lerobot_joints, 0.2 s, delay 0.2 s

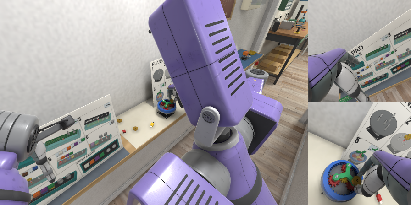R joints 120 90 -96 129 54 -71 67, 439 -367 977, 0 0 -100, 94 -35 0, 9, tips 11 30 124, 16 65 126, 7 44 65, -10 41 57. L joints 38 102 23 129 96 -81 43, 391 308 1173, 0 0 -100, -100 0 0, 96, tips 15 12 123, 21 -106 124, 4 -106 125, -13 -107 122. Torso joints 424. Base. Camera 33 302 1544, 50 -62 -61, -76 -65 3
{"right_j1.pos": 120.0, "right_j2.pos": 89.9, "right_j3.pos": -96.4, "right_j4.pos": 129.5, "right_j5.pos": 54.3, "right_j6.pos": -70.6, "right_j7.pos": 66.9, "right_grip.pos": 9, "right_thumb_x.pos": 11.0, "right_thumb_y.pos": 30.5, "right_thumb_z.pos": 124.0, "right_index_x.pos": 16.0, "right_index_y.pos": 64.9, "right_index_z.pos": 125.6, "right_middle_x.pos": 6.7, "right_middle_y.pos": 43.7, "right_middle_z.pos": 64.7, "right_ring_x.pos": -9.7, "right_ring_y.pos": 41.3, "right_ring_z.pos": 57.0, "left_j1.pos": 37.8, "left_j2.pos": 101.7, "left_j3.pos": 22.9, "left_j4.pos": 128.6, "left_j5.pos": 96.1, "left_j6.pos": -80.8, "left_j7.pos": 43.0, "left_grip.pos": 100, "left_thumb_x.pos": 15.0, "left_thumb_y.pos": 12.0, "left_thumb_z.pos": 123.1, "left_index_x.pos": 21.1, "left_index_y.pos": -105.6, "left_index_z.pos": 124.2, "left_middle_x.pos": 4.0, "left_middle_y.pos": -106.2, "left_middle_z.pos": 125.3, "left_ring_x.pos": -12.6, "left_ring_y.pos": -106.9, "left_ring_z.pos": 121.5, "t1.pos": 423.9, "forward.pos": 0.0, "left.pos": 0.0, "turn_left.pos": 0.0}

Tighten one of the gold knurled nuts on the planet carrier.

{"right_j1.pos": 119.9, "right_j2.pos": 89.7, "right_j3.pos": -96.4, "right_j4.pos": 129.4, "right_j5.pos": 54.6, "right_j6.pos": -70.5, "right_j7.pos": 66.8, "right_grip.pos": 20, "right_thumb_x.pos": 12.7, "right_thumb_y.pos": 21.8, "right_thumb_z.pos": 124.0, "right_index_x.pos": 15.7, "right_index_y.pos": 72.0, "right_index_z.pos": 125.6, "right_middle_x.pos": 6.7, "right_middle_y.pos": 43.7, "right_middle_z.pos": 67.9, "right_ring_x.pos": -9.8, "right_ring_y.pos": 40.4, "right_ring_z.pos": 60.0, "left_j1.pos": 37.8, "left_j2.pos": 101.7, "left_j3.pos": 22.9, "left_j4.pos": 128.6, "left_j5.pos": 96.1, "left_j6.pos": -80.8, "left_j7.pos": 43.0, "left_grip.pos": 100, "left_thumb_x.pos": 15.0, "left_thumb_y.pos": 12.0, "left_thumb_z.pos": 123.1, "left_index_x.pos": 21.1, "left_index_y.pos": -105.6, "left_index_z.pos": 124.2, "left_middle_x.pos": 4.0, "left_middle_y.pos": -106.2, "left_middle_z.pos": 125.3, "left_ring_x.pos": -12.6, "left_ring_y.pos": -106.9, "left_ring_z.pos": 121.5, "t1.pos": 423.9, "forward.pos": 0.1, "left.pos": 0.1, "turn_left.pos": 0.0}
